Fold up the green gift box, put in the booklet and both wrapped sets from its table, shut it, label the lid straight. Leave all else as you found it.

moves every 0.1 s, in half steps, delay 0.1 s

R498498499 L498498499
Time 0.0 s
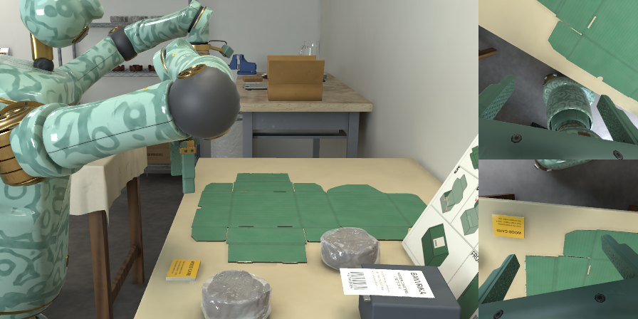C515 R475576491500600500472500596110e489527421 L475556581499600500528500404110e421516627

R498492499 L498492499e492484498
R497476501501500498500e490476497 L497476498e483456490
R496460500e483458497 L494456499501500498500e477434484
R496450500e480448495 L494448499e476428481
R498452499e481450496 L498452499e482434483
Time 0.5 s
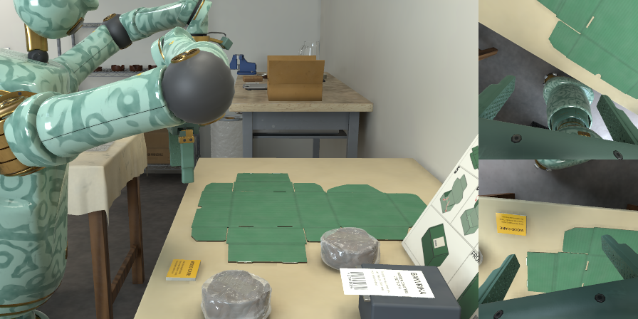C515 R474570491501600500472500596110e487522421 L475550581500600500528500404110e419508625

R500464500e483456497 L502464501e488446486
R502480501499500502500e489472498 L504480500e492464490
R502494501 L502496501e500484493
hold
L502498501500500500500
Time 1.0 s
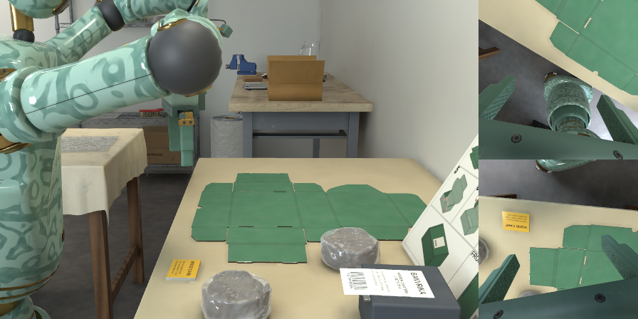C515 R475564491500600500472500596110e484513420 L475544581500600500528501404110e416496622

hold
hold
B500503497
B501513488
B504527476
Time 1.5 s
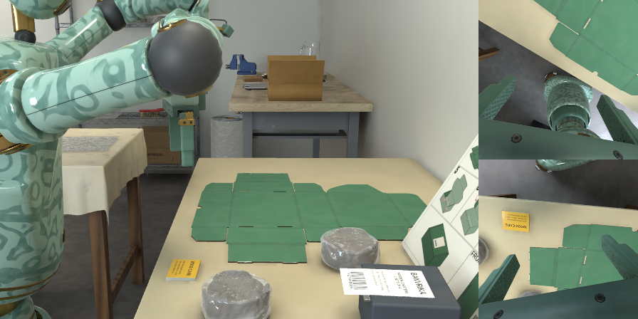C515 R474564491500600500473500596110e484513420 L476544581500600500528501404110e416496622

B506540464
B507550454
B508556448
B509559445
B509559446
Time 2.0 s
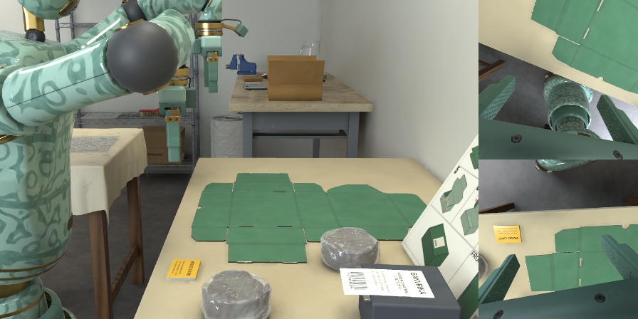C515 R469564500500600500488500599110e469513427 L485544589500600500513501401110e430496636

B509554451
B507546458
B505535468
L498498496500500500500 B503521481
hold
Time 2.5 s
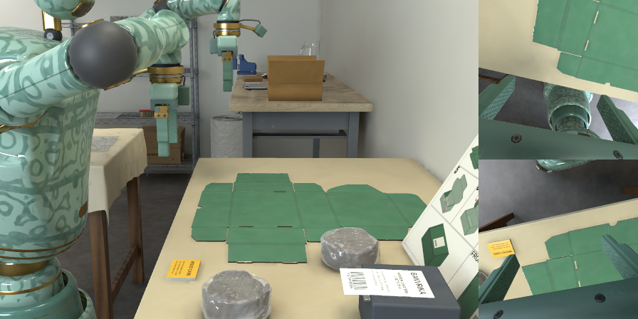C515 R466564509500600499503501600110e454513438 L495544595500600500497500400110e449496651

hold
hold
hold
hold
hold
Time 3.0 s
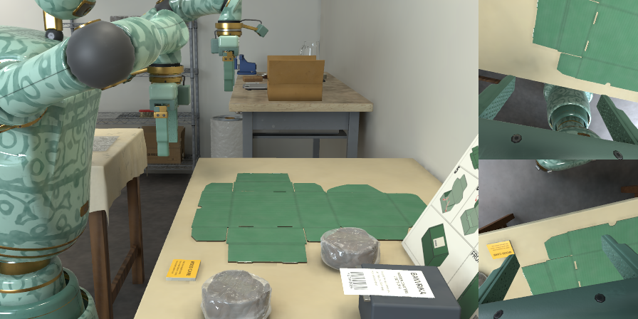C515 R466564509500600500504500600110e453513439 L495544595500600500497500400110e451496652

hold
R526504495498538499494 L514514499498500499495
R555510489498578499489 L532528498498500499489
R569514485498594499500 L540536496497500501500
R567514484497594498494 L540534496497500501483
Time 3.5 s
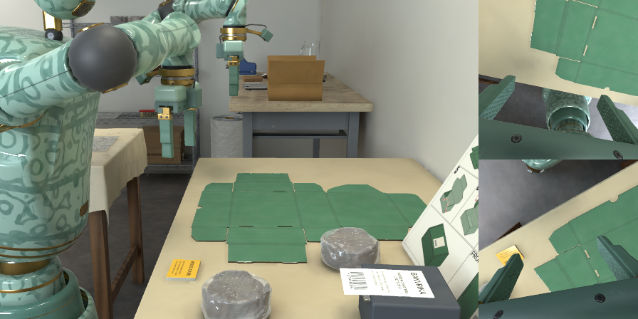C515 R474565507500600499539501592099e453514439 L500548594500600499497499400110e453498651

R565512485497594498500 L537532496
R564512487496596500495 L537532496497500498478
R566514486497596501500 L539534497
R566514486497594501494 L539534497497500498494
R565512485499594502500 L537532496
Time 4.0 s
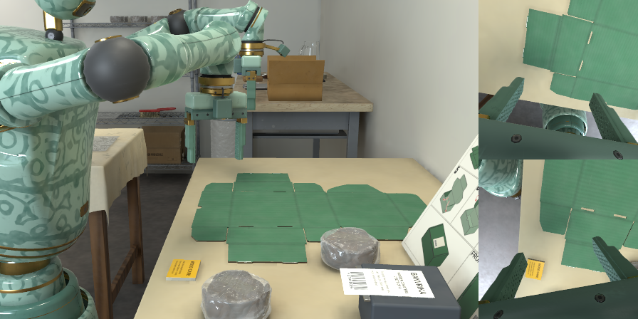C515 R491569503497600496596504529082e457518442 L510557593499600497497497400082e459504648

R565512488501594503495 L537532496498500499495
R565512488501596503500 L540532496498500499500
R567514489502596504494 L539534497496500500494
R567514489503594502500 L537534496
R567512489503594499495e517532522 L537532496497500498495
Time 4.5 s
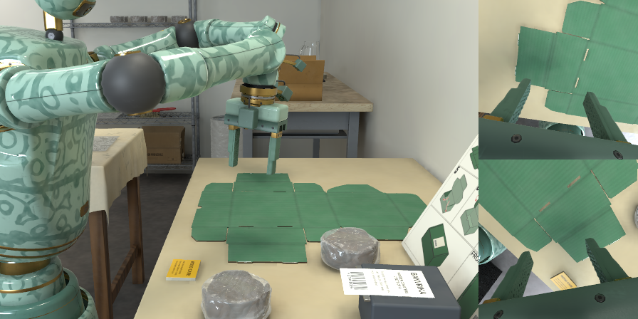C515 R509573499492600501584507446071e462523447 L520567592499600494497494400071e465511643

R567512489503594499500 L540532496
R569514490504594498494 L539532497497500498494
R572514489504596498500 L537534496
R565512488502588497500 L534530497498500499500
R542506492501556498500 L523520497498500499500
